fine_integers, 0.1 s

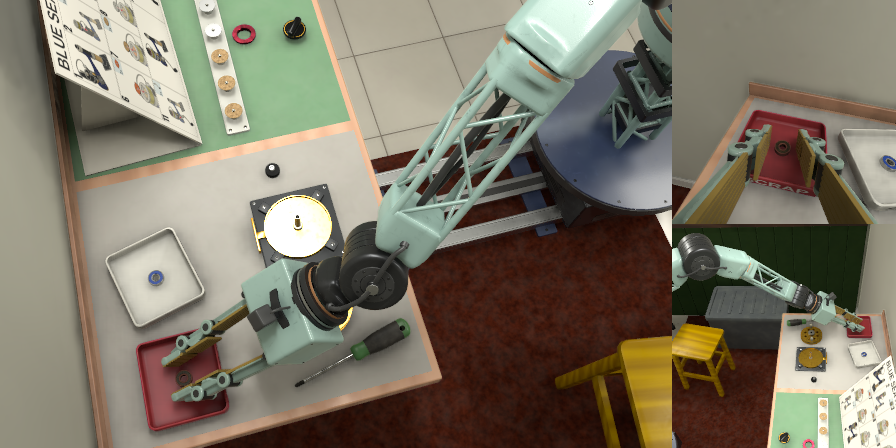R 1178 473 32, 82 7 -57, 9 -100 0, 40. Camera 1052 715 1050, -13 -37 -92, -96 27 3
117804,47300,3200,-27438,-1197,-14336,4006

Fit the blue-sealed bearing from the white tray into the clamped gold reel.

117803,47298,3800,-27441,-1204,-14311,4002
